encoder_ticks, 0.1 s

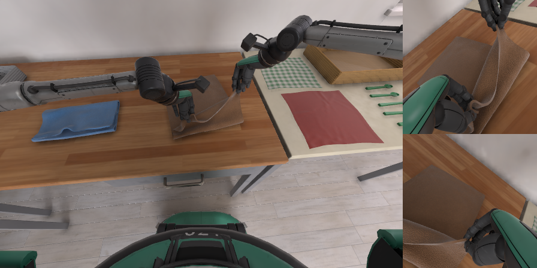R joints 106 49 -106 98 89 -50 33, 555 -132 911, -21 13 -97, 93 35 -16, 0, tips 15 48 121, 20 60 126, 4 51 122, -13 52 122, -27 54 109. L joints 87 46 -90 119 57 -67 73, 455 41 874, -19 -14 -97, -97 18 16, 0, tips 14 -42 123, 21 -57 125, 4 -57 125, -13 -52 122, -28 -54 110. Torso joints 228. Base. Head 0 49. Camera 138 0 1265, 55 0 -84, 0 -100 0
3258,2610,847,3157,3059,1473,2429,0,15,48,121,20,60,126,4,51,122,-13,52,122,-27,54,109,3043,2566,1020,3403,2693,1283,2873,0,14,-42,123,21,-57,125,4,-57,125,-13,-52,122,-28,-54,110,228,0,0,2048,2048,2602

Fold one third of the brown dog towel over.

3235,2566,853,3092,3076,1472,2403,0,19,70,108,20,39,118,5,49,121,-13,52,122,-27,54,109,3039,2548,1024,3363,2712,1266,2890,0,19,-71,108,20,-40,118,4,-49,121,-13,-53,122,-27,-54,110,228,0,0,2048,2046,2601
